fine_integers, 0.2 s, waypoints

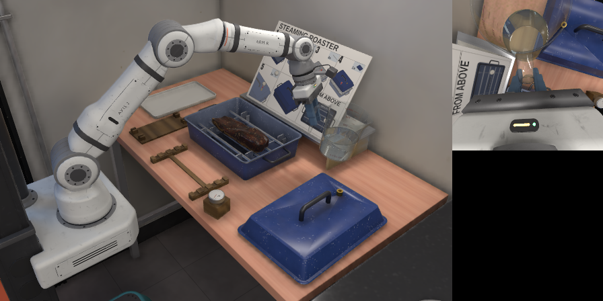R 720 -231 1068, 13 -30 -95, -92 -40 0, 22. Base. Camera -194 -1014 1781, 49 66 -57, 80 -60 -2
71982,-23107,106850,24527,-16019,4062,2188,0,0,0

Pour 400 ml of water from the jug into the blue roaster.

70097,-18358,107509,23526,-17032,4133,0,-2,0,0
